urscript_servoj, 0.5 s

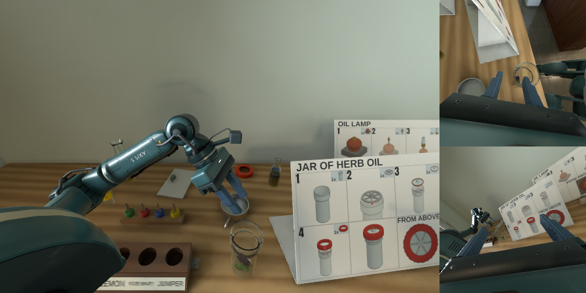R joints -10 44 61 111 -52 88 -19, 326 -410 309, 60 80 -7, 72 -57 -39, 110. L joints 44 55 -28 127 -82 85 -22, 370 145 194, 9 -63 -77, -99 -14 0, 42. Torso joints 346. Base. Head 30 30. Camera 108 45 499, 75 43 -50, 50 -87 0
servoj([-0.1718, 0.7705, 1.0660, 1.9364, -0.9148, 1.5408, -0.3391]) # right
rq_move(0) # right
servoj([0.7702, 0.9673, -0.4863, 2.2194, -1.4247, 1.4797, -0.3869]) # left
rq_move(158) # left
set_torso([0.346])
set_base([0.000, 0.000, 0.0000])
set_head([0.5235, 0.5220])

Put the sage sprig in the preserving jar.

servoj([0.7301, 0.9657, -0.4906, 2.0415, -1.6400, 1.3239, -0.2645]) # left
set_base([0.000, 0.000, -0.0001])
